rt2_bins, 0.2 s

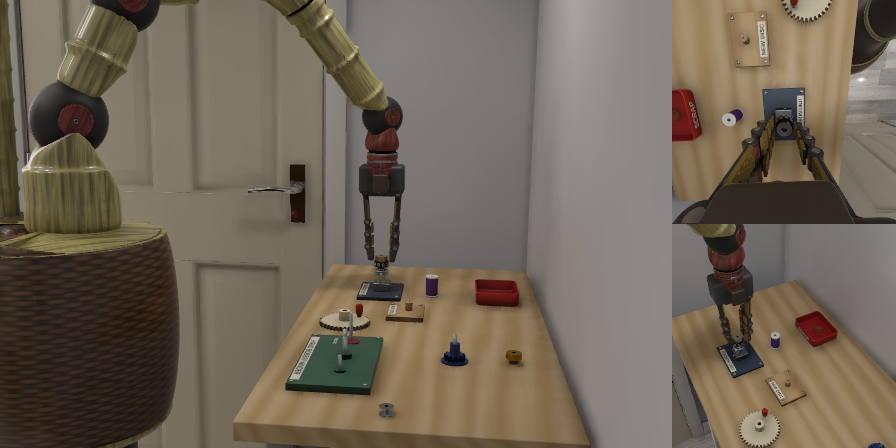R 644 -91 92, 1 -1 -100, -72 69 -1, 32. Base. Camera -414 -1369 453, 58 79 -18, 81 -59 0

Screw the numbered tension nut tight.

0 128 128 128 127 130 209 194 128 128 128
